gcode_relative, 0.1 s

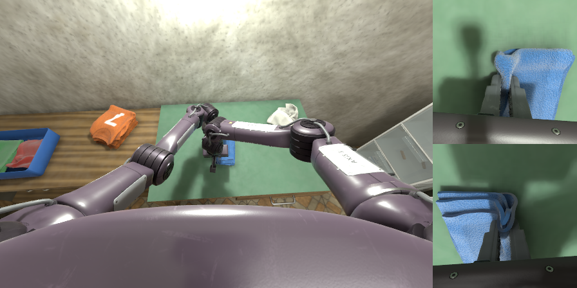R 476 -8 41, 23 -10 -97, 1 99 -10, 11. L 596 -5 37, 6 -18 -98, 0 -98 18, 9. Base. Head 0 60. Camera 124 0 778, 49 0 -87, 0 -100 0

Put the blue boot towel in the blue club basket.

T1 G91 G1 X-0.4 Y-1.4 Z4.3 A0.5 B0.3 C-0.2 S5.7
T2 G91 G1 X-0.1 Y-1.6 Z5.1 A0.0 B0.0 C0.0 S4.7
